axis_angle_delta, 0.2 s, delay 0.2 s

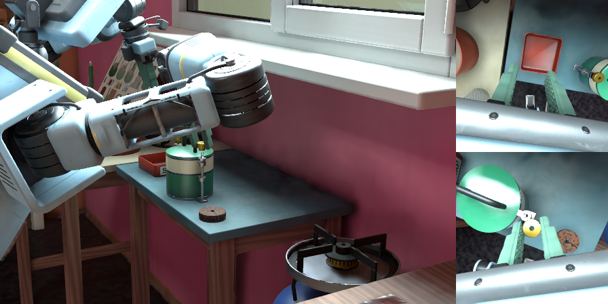R 487 -143 889, 39 17 -90, 40 -92 0, 23. L 554 175 969, 27 -5 -96, -17 -99 0, 38. Base. Camera -342 -1289 1255, 60 76 -26, 79 -62 1

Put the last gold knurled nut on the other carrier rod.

right position: -0.5 1.0 0.0; rotation: 0.10 -0.02 -1.00 5.0; gripper: 0.0
left position: 0.0 0.0 0.0
base: 0.0 0.0 0.0
